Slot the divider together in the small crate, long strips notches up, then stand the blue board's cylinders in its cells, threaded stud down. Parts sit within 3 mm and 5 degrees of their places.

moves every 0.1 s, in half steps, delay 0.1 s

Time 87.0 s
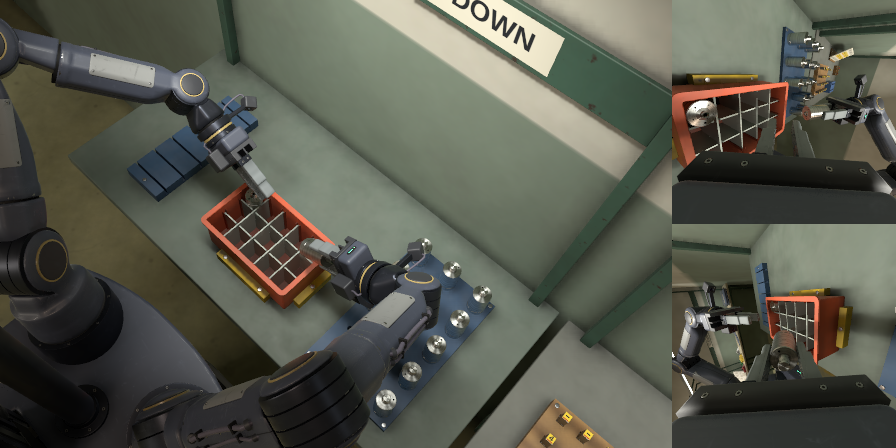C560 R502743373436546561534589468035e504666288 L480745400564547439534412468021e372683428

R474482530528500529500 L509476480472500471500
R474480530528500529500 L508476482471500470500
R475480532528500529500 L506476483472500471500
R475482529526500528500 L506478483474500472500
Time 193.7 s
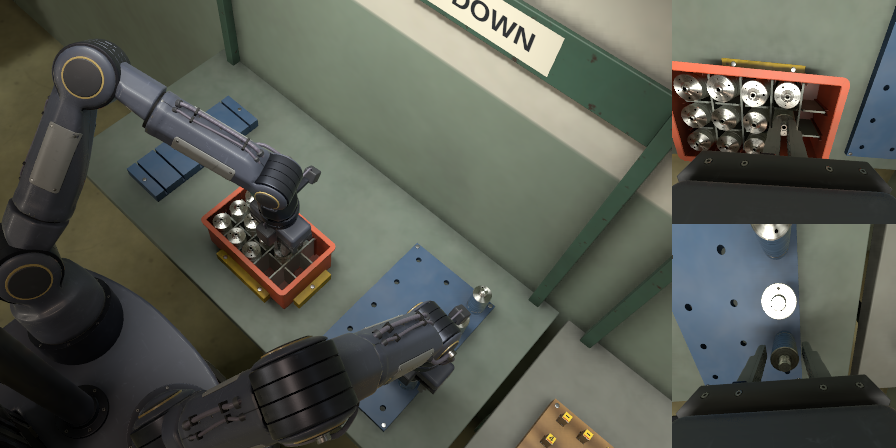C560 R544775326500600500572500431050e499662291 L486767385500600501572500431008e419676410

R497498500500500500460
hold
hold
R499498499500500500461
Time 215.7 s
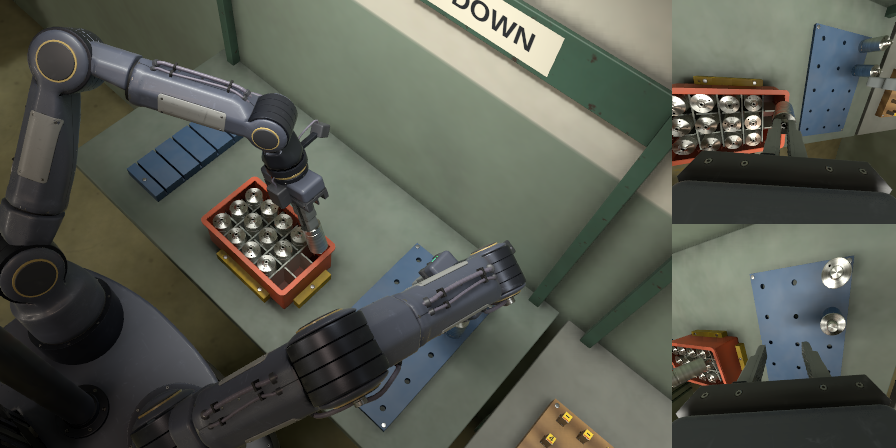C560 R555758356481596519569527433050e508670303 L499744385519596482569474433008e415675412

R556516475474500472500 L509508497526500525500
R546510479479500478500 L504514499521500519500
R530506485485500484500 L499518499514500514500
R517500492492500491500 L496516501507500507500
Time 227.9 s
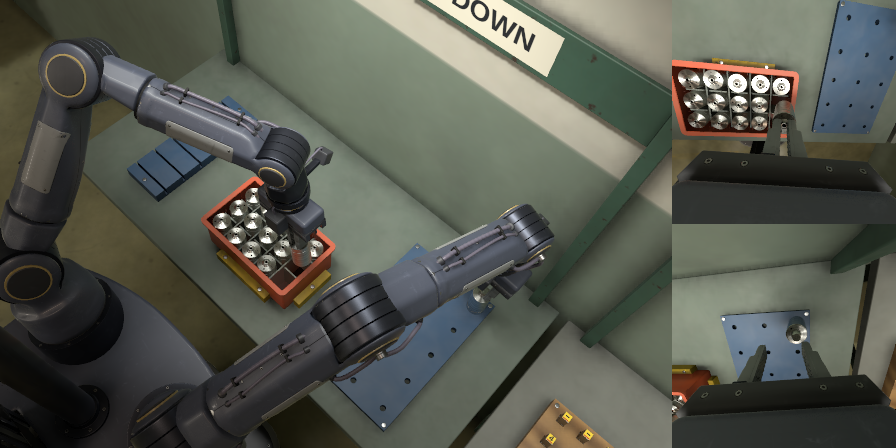C560 R577761363496600504572506431050e515683319 L494746377504600497572495431008e419673405

R519502493490500490500 L496518498507500507500
hold
R499498499 L497500500500500500500
hold
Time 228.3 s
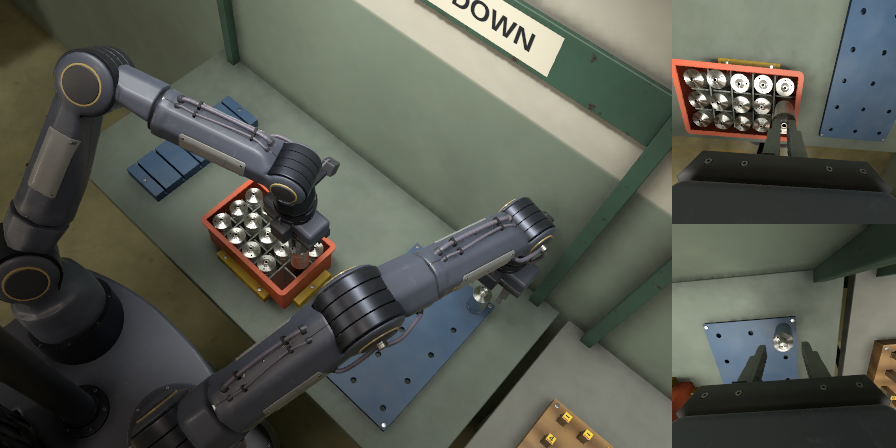C560 R580762362500600500572500431050e515684321 L494749377500600500572500431008e422673404

hold
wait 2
R494498500 L496496501
hold
hold
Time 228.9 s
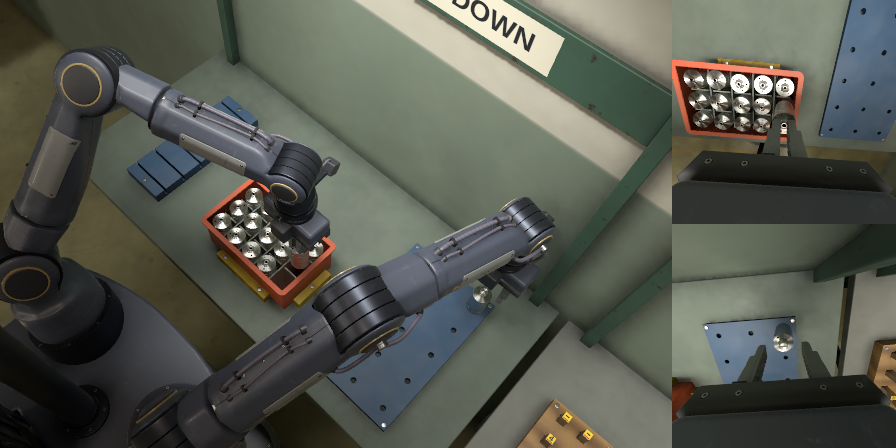C560 R580762363500600500572500431050e515684321 L494749377500600500572500431008e422673404

hold
R497510500 L496506498
R496524501 L494518497
R494544500 L494532497
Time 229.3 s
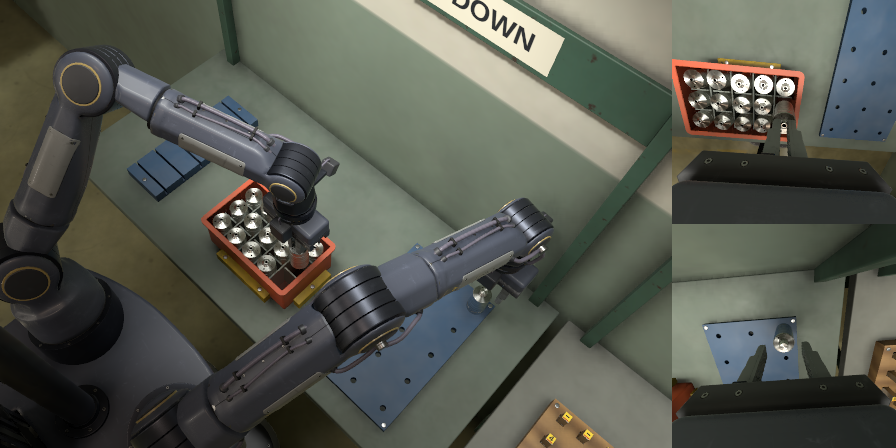C560 R580764363500600500572500431050e516684322 L493750377500600500572500431008e422674404

R497554500 L496538498
R499548499 L497542500
R497534500 L497546500e515520513
R497516500 L497546500
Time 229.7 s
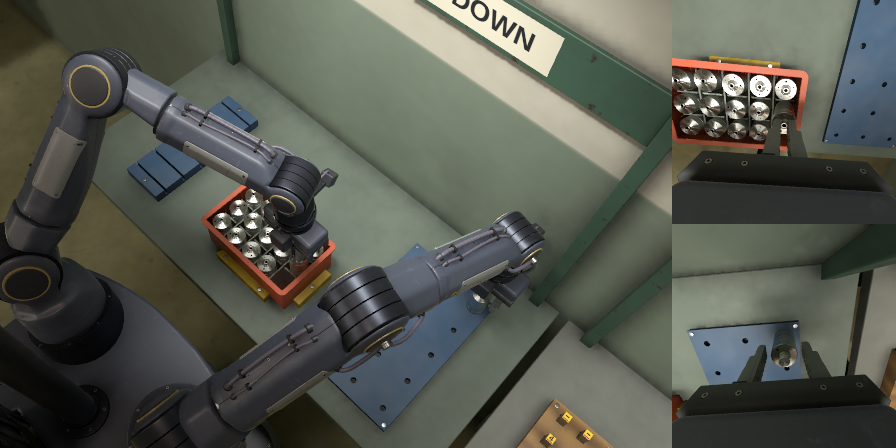C560 R580773363500600500572500431050e517687322 L493758377500600500572500431008e424675405

L497540500
L499528499
L497516500
L497506500
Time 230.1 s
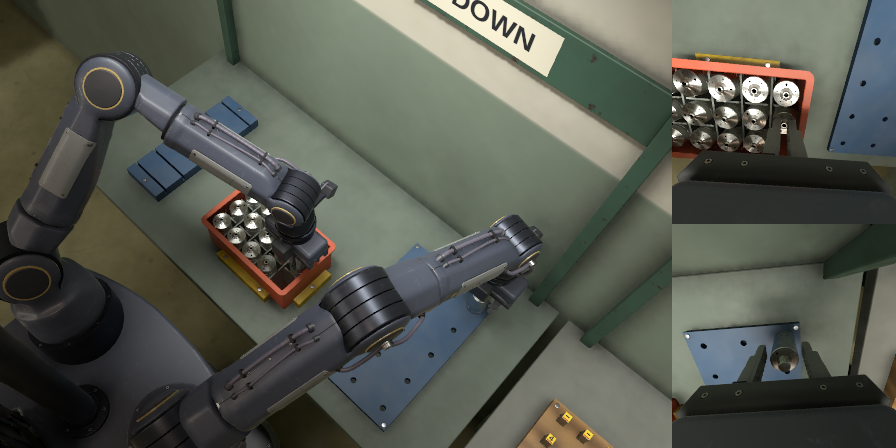C560 R579775363500600500572500431050e518688323 L493766377500600500572500431008e427679407

hold
hold
R497498500500502500460 L497500500500500500510
R497498500500502500460 L497500500500500500505
R497498500500500500460
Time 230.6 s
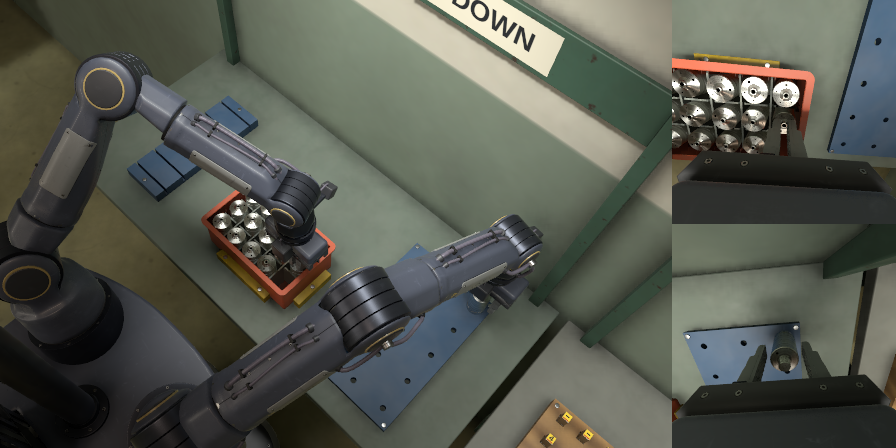C560 R579775363500600500572500430050e518688323 L493767377500600500572500431017e427679407

hold
R497498500500500500463
hold
hold
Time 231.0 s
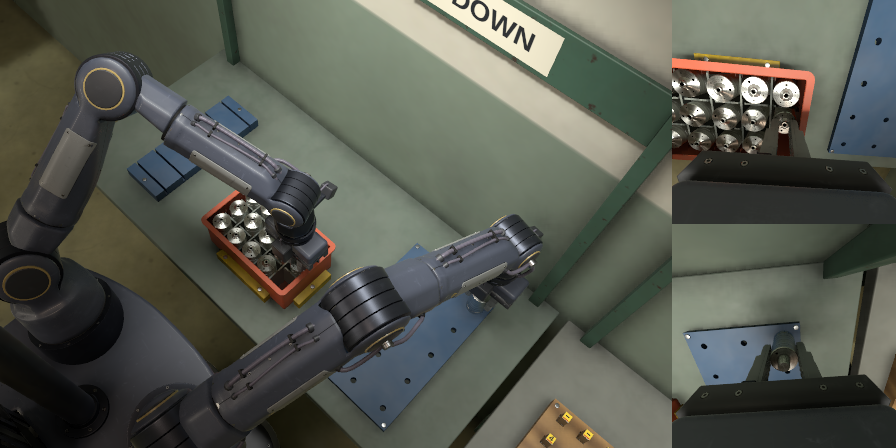C560 R579775363500600500572500430035e518688323 L493767377500600500572500431013e427679407

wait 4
R497484500 L497486500
R497468500504500502500 L497472500497500497500
R494444503512500510500 L499456499490500490500
R491426503519500520500 L499452499482500481507
R489414505525500526500 L497460503475500474500
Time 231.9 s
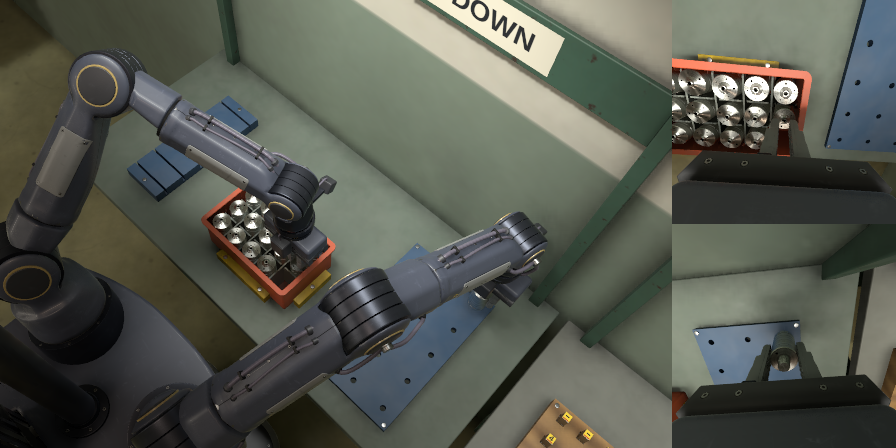C560 R579768363495600505572507431035e518686319 L493761377504600496572494431013e421676409

R481410507526500528500 L493472510472500471500
R462426512528500529500 L490480515472500471500e428508552
R442448517528498529500 L490482515472500471500e429516551
R422468519528500529500 L490482515472500471500e432522548
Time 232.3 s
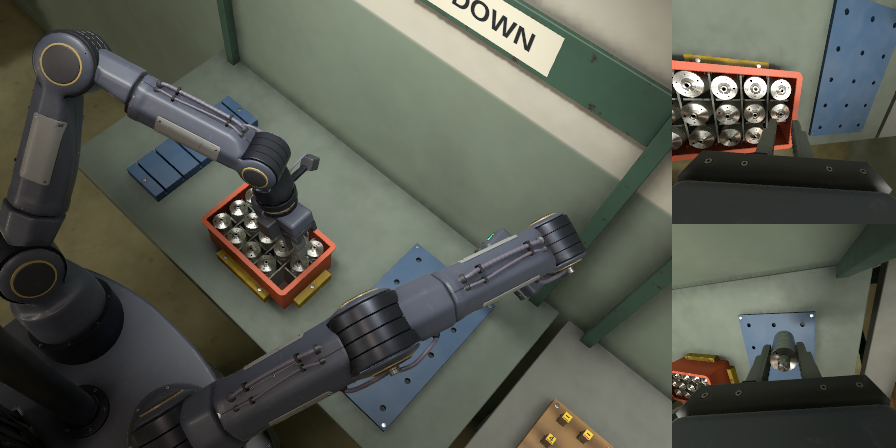C560 R575753365478595521568531434035e520686314 L493755378522595480569470434020e409675416

R410478522528500529500 L488482514472500471500
R402484522528500529500 L488480514472500471500
R405486522526500528500 L490482515472500471500
R405484522528500529500 L490482515471500472500
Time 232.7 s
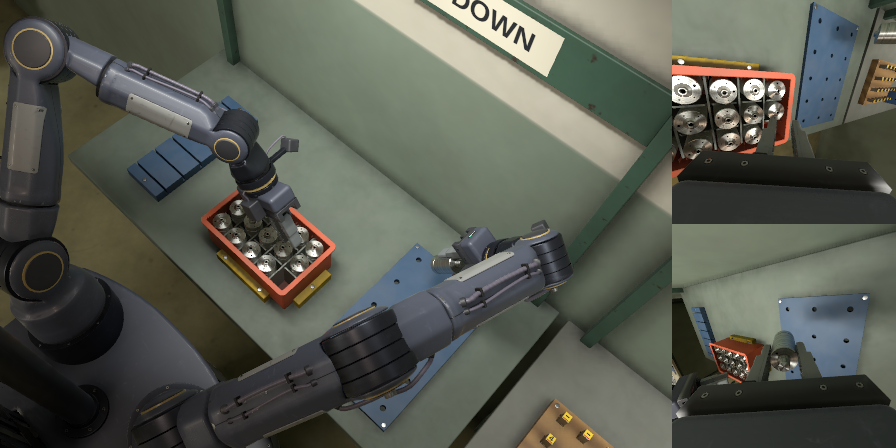C560 R556748370458581541558559444035e517678303 L491751382542581460558442443020e392682427

R405484522528500529500 L488480514471500472500
R403484520528500529500 L488478514472500471500
R403484520528500529500 L487478515472500471500
R408482519528500529500 L488480517472502471500e447602545
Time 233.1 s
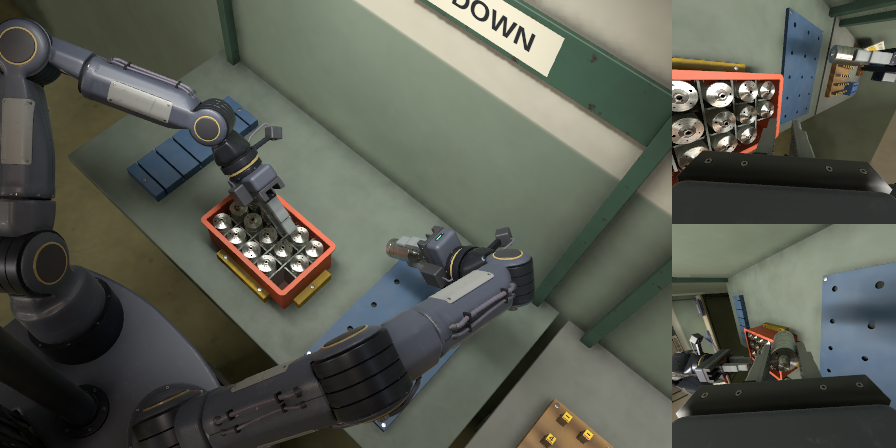C560 R536745375443561555544579458035e515675296 L489747385557562445544421457020e379696437

R408482519528498529500 L488480517472502471500e449610540
R408482519528498529500e500500489 L487478518472500471500e453616531
R408482519528500529500 L487476518472500471500
R409480517528500529500 L487476518472500471500
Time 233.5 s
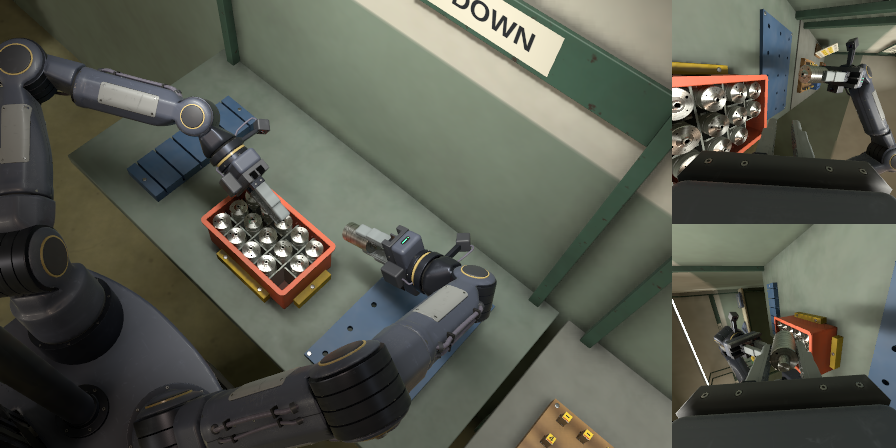C560 R520742378434540564529592473035e514675293 L487744388566540436529408472020e372713442

R408482516528500529500 L484476518472500471500
R416482513525500526500 L485478517474500472500
R423484512523500525500 L487480515477500475500
R443488510518498519500 L491484511482500481500
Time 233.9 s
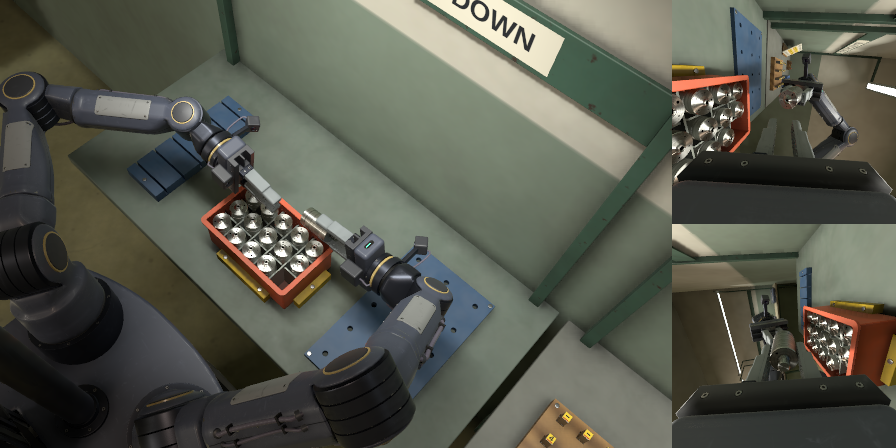C560 R500738383429510569508599493035e517677292 L484738393572510431507401493020e364741443

R463492505511498512500 L493490507489500488500
R484494501506500506500 L497494503494500494500
R493496498
hold
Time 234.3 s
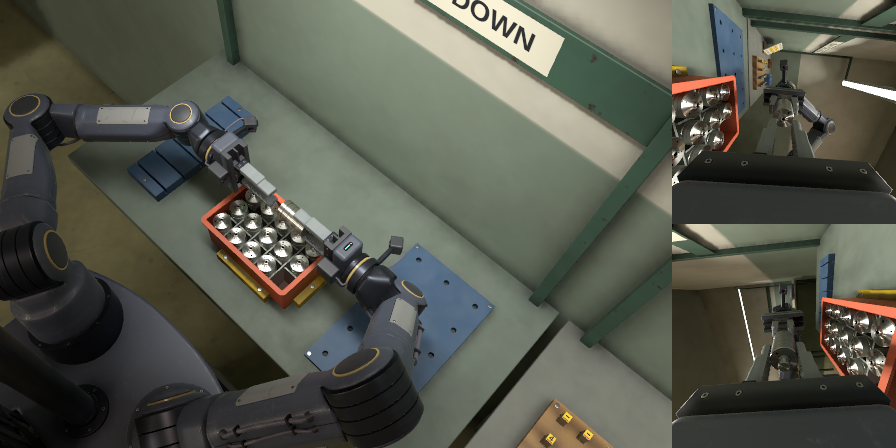C560 R493737384428500569500600500035e519679293 L483737395572500431500400500020e363747442

hold
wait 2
L499500496
R501498499
hold
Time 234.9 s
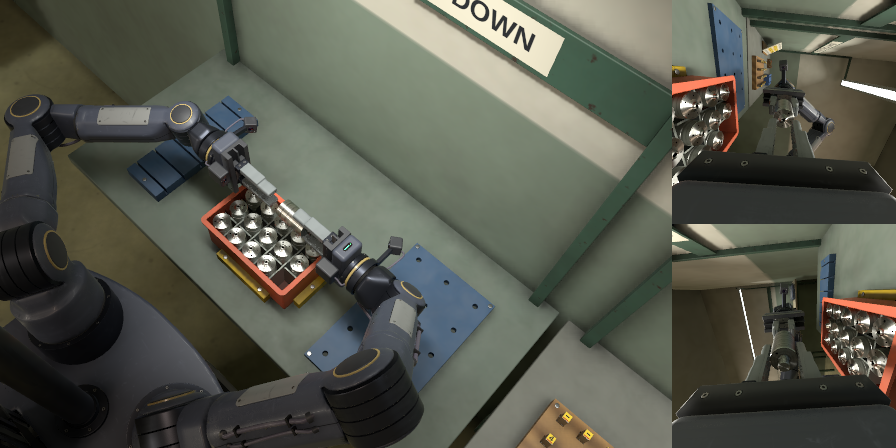C560 R493737384428500570500600500035e519679293 L483737394572500431500400500020e363747442

L500500497
hold
hold
L507498490
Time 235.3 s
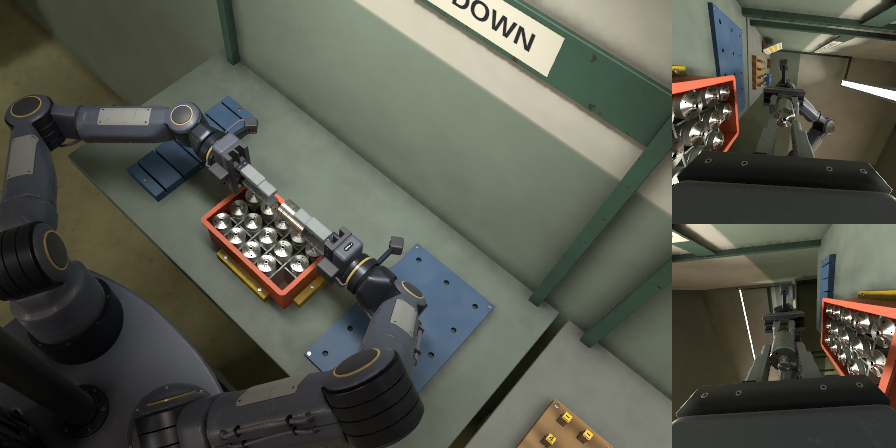C560 R494737384428500570500600500035e519679293 L483737394572500431500400500020e363748442

L516498482
L520498478
L516498482
L512498486
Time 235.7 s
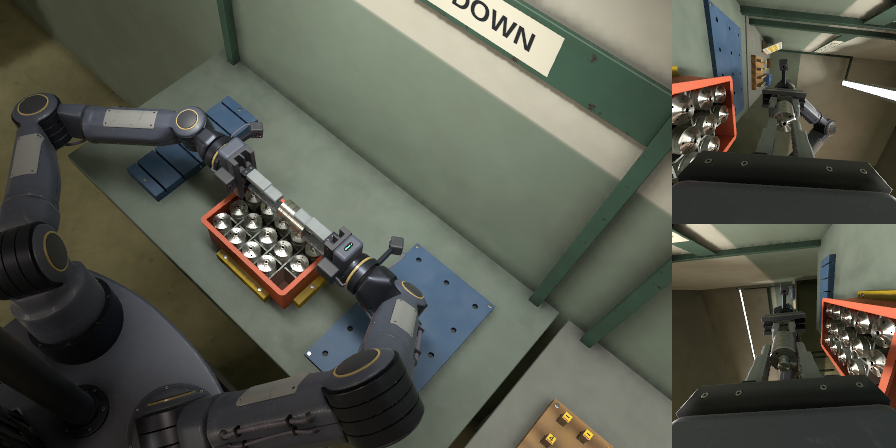C560 R494737384428500570500600500035e519679293 L487737391572500431500400500020e367747443

L507498490
L503500494
hold
R496498498 L500498497500500500479
L500498497
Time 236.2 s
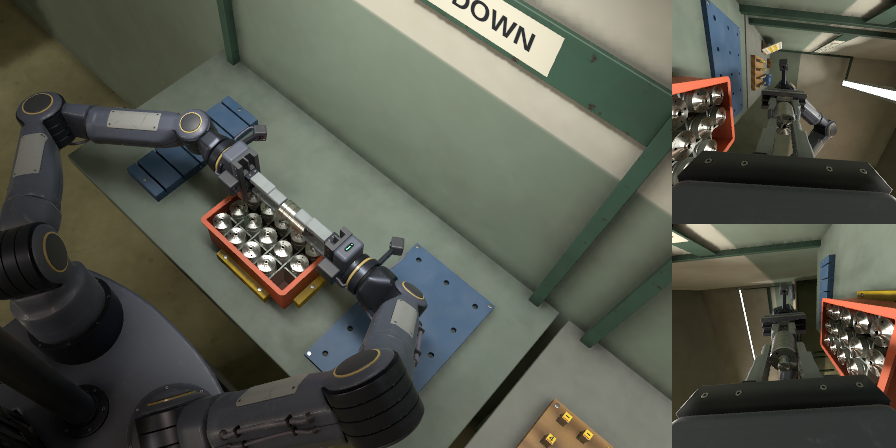C560 R494737384428500570500600500035e519679292 L487737390572500431500400500020e369747443

hold
hold
hold
hold
hold
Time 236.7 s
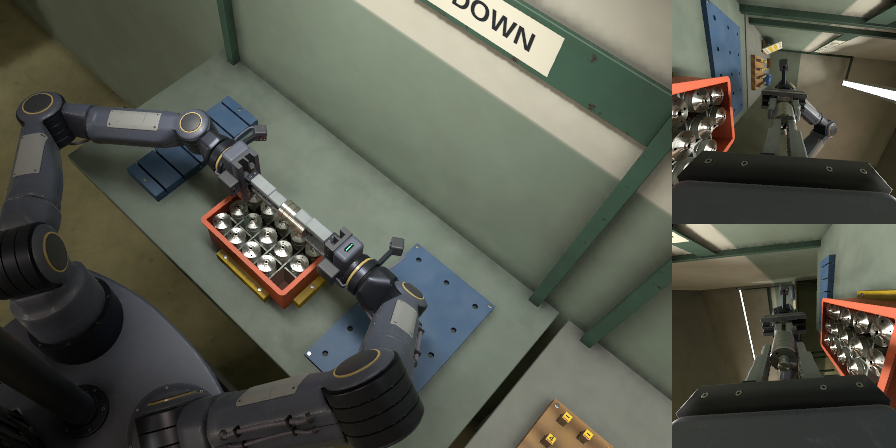C560 R494737384428500570500600500035e519679292 L488737390572500431500400500008e369747443

hold
R497498500500500500515
hold
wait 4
R503500494 L493498501
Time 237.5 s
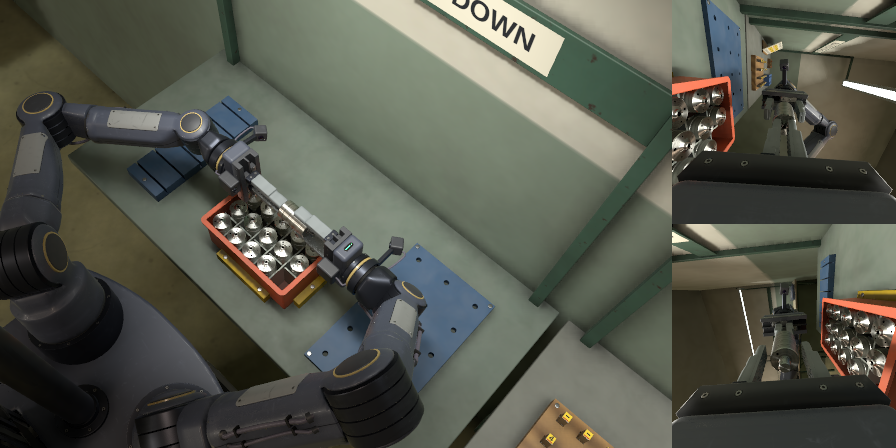C560 R494737384428500570500600500050e519679292 L488737390572500431500400500008e369746444

R513500485 L486498508501500501500
R526500470494500494500 L484500507507500507500
R536500457488500487500 L490504496515500516500
R538502456481500480500 L499506482522500523500
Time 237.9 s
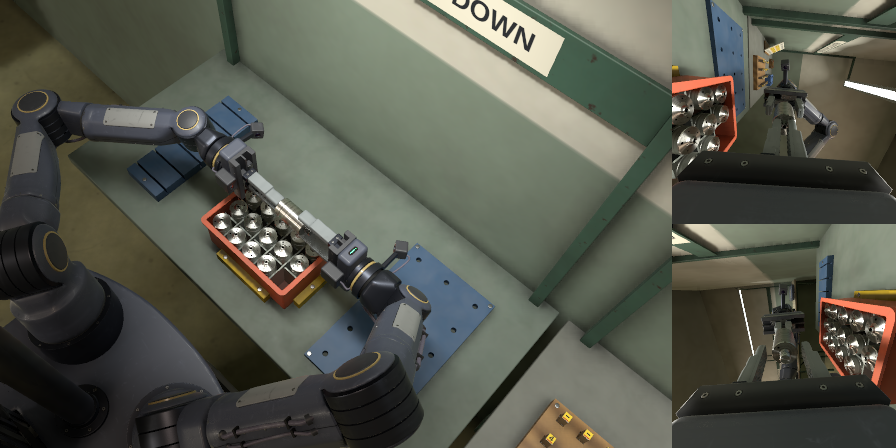C560 R497737380428504570503600498050e516677289 L486737391572505431504400496008e366739444

R532502461477498475500 L502508476526500525500e520390501
R528502465472498471500 L503508475528500526500e524384494
R525502468471500470500 L502508476526500528500
R526502467474500470500 L501506477526500528500
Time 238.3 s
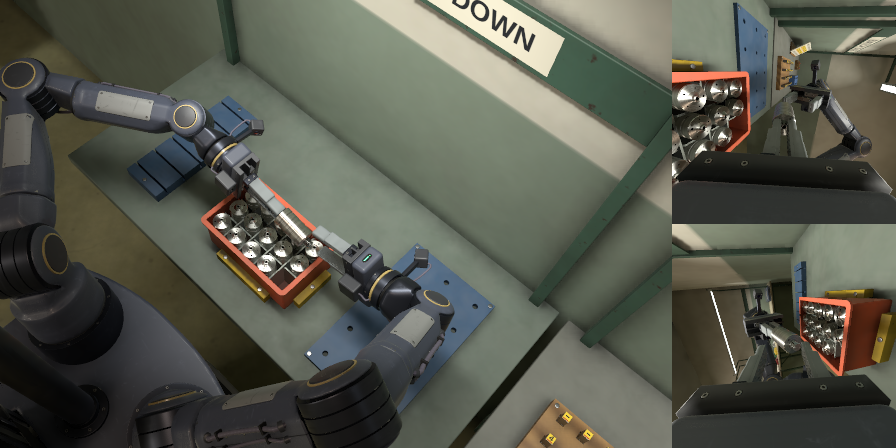C560 R504738373430525567518597483050e510671287 L486739387569528433520404480008e369722444

R526502467474500470500 L501506477526500528500
R528500465472500471500 L501508477528500529500
R528500465472500471500 L501508477528500529500
R529500464471500470500 L501506477528500529500
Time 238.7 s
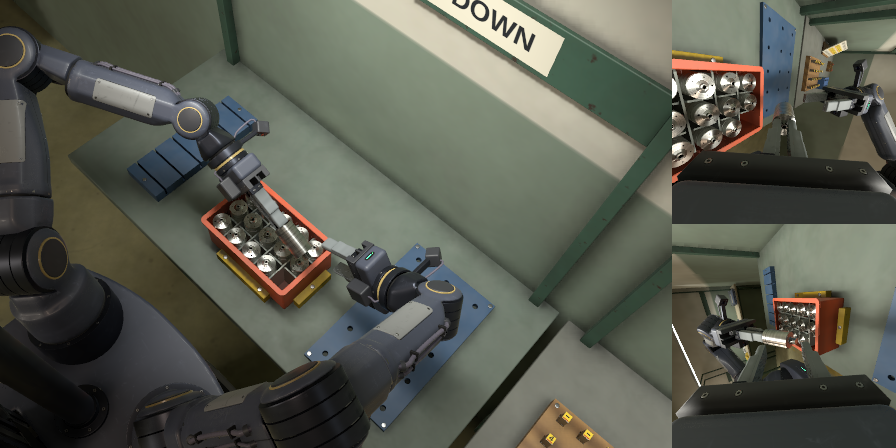C560 R510738366440554558539584463050e499663284 L487742382559557443541418461008e379692434

R526502464472500471500 L499504479526500528500
R528500465472500471500 L498504480528500526500
R529500464472500471500 L499504479528500526500e548446452
R531498463471500470500 L498504477526500528500e553458455
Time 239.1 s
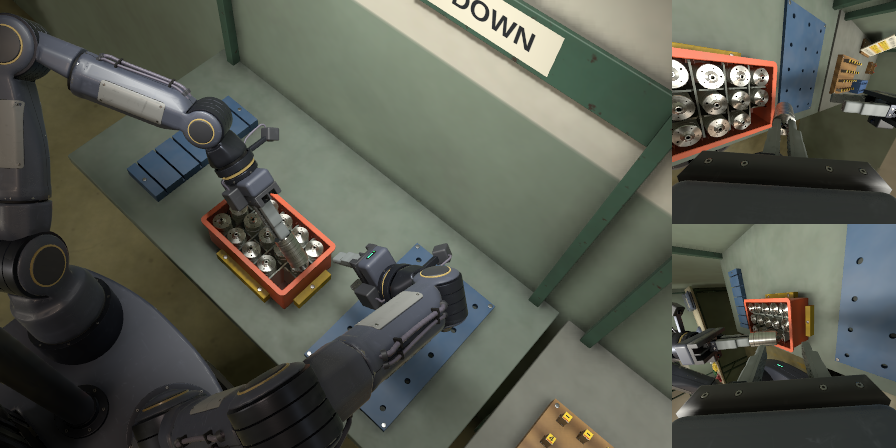C560 R515739359451573547553568449050e494660283 L487743378548575454554434448008e386679426

R528498463472500471500 L498504480526500528500e553468458
R529496464472500471500 L496502482526500528500e556472458
R528496463472500471500 L496502482526500528500e559478460
R529496464471500470500 L498502480528500529500e563484459
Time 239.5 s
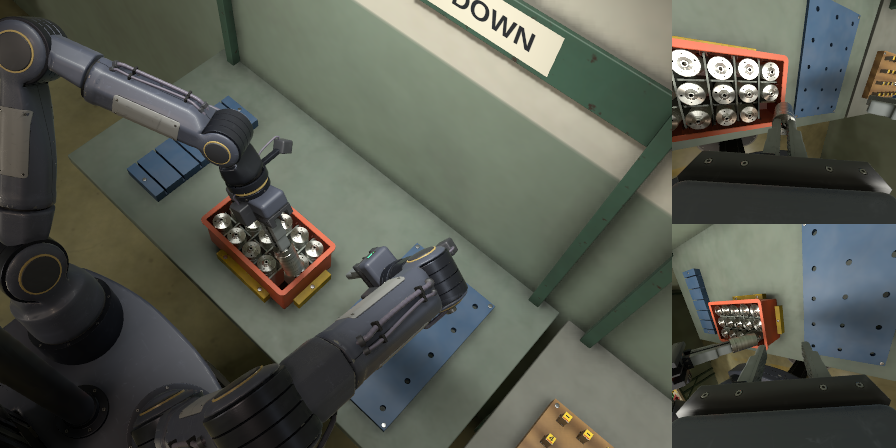C560 R523738351471591529566541437050e488657281 L487744374528592472566460436008e400671414

R531496463471500470500 L498502480529500528500e566492459
R529494464474500472500 L496502482526500525500
R525494465475500474500 L496506484523500525500
R521494472478500477500 L495514489521500522500
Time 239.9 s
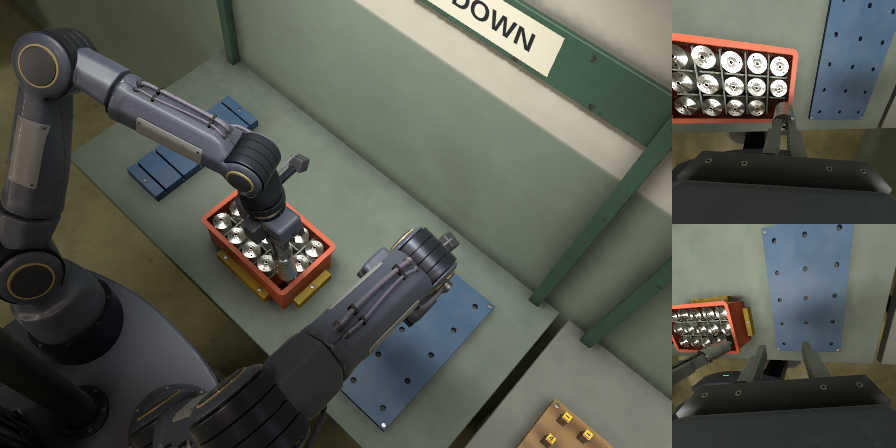C560 R529738344488599512571517432050e486656281 L487745371512599489571484431008e410669408

R515496481485500484500 L496520496514500514500
R506496489492500491500 L496518498507500507500
hold
hold
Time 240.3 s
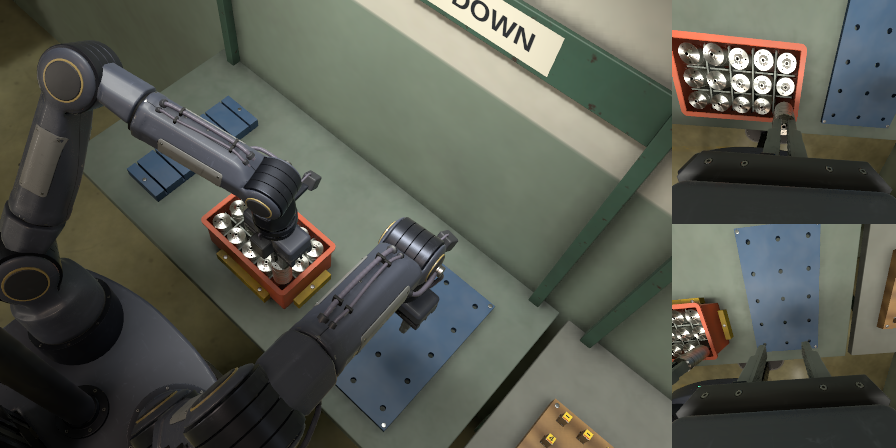C560 R532737340500600501572500430050e485656281 L486748369500600500572500431008e418671403

R497498500
L497498500
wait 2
R494500500 L496496501
hold
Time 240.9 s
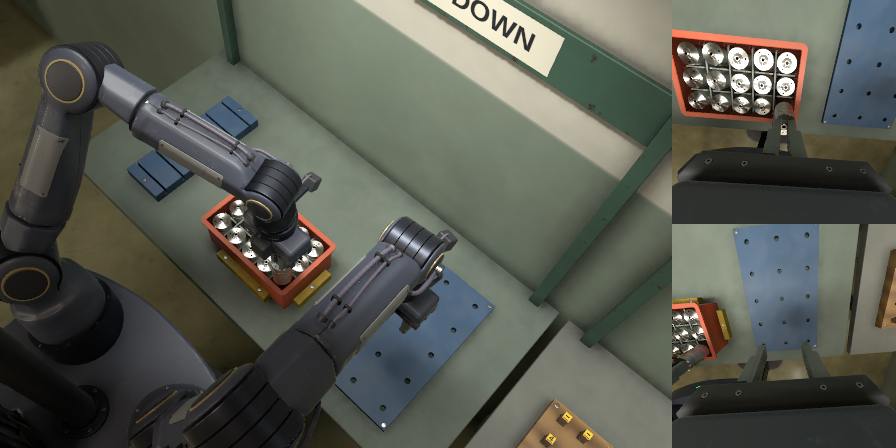C560 R532737340500600500572500430050e485656281 L486749369500600500572500431008e418671403

hold
hold
L497510500
L497520500
L497532500
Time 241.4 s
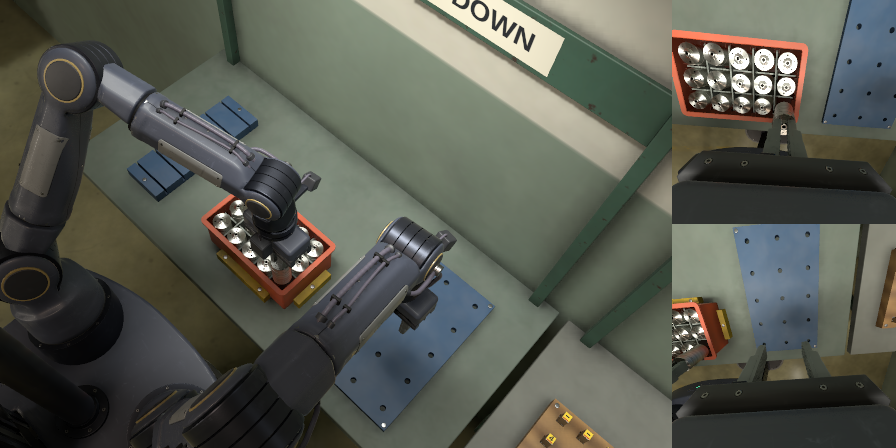C560 R532737340500600500572500430050e485656281 L486750369500600500572500431008e419671404

L499538499
L499542499
L497546500
L497546500e520518509
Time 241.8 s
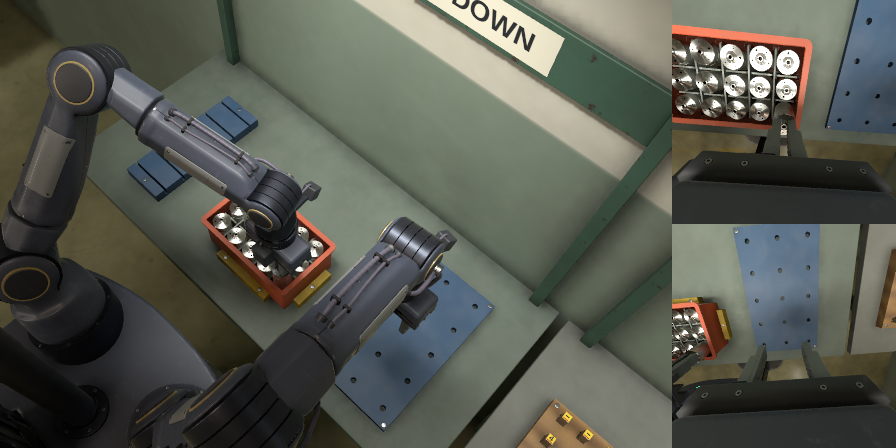C560 R532737340500600500572500430050e485656281 L486759369500600500572500431008e422673404

L497538500e517518509
L497528500
L497516500
L497506500
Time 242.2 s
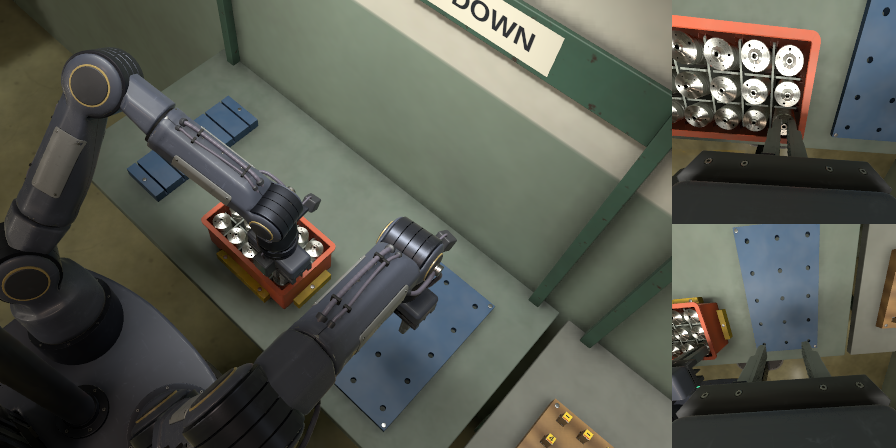C560 R532737340500600500572500430050e485656281 L486766369500600500572500431008e424676405

hold
hold
L499500499500500500510
L499500499500500500505
hold
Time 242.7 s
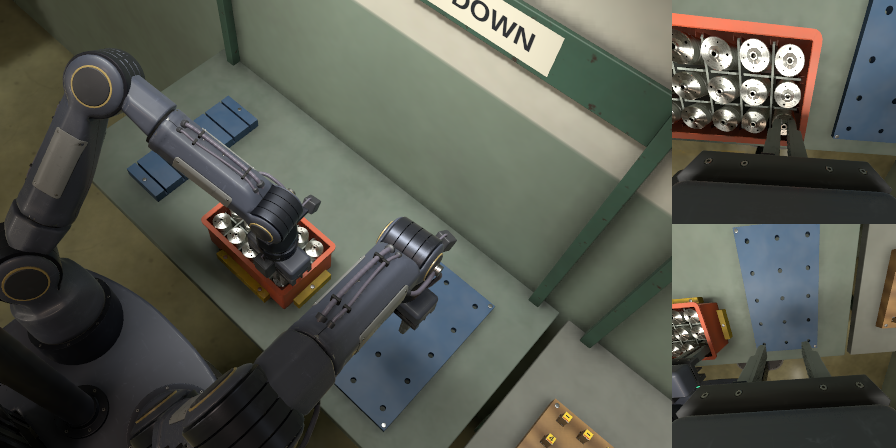C560 R532737340500600500572500430050e485656281 L486767369500600500572500431011e424676405

hold
hold
hold
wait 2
L497486500
